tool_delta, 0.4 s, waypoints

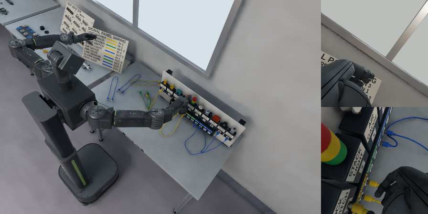R 314 1225 941, -12 62 78, 51 71 -49, 14, tips 14 21 91, 14 58 92, 5 37 62, -8 34 55, -18 32 49. L -380 1004 1340, 96 26 -12, -12 0 -99, 81, tips 13 10 103, 18 -89 104, 3 -90 105, -11 -90 102, -24 -88 86. Base. Camera 1390, 10 79 60, 99 -13 0

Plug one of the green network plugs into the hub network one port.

R475497474501499500501t500500500i500500500m500500500r500500500l500501501 L500500500500500500500t500500500
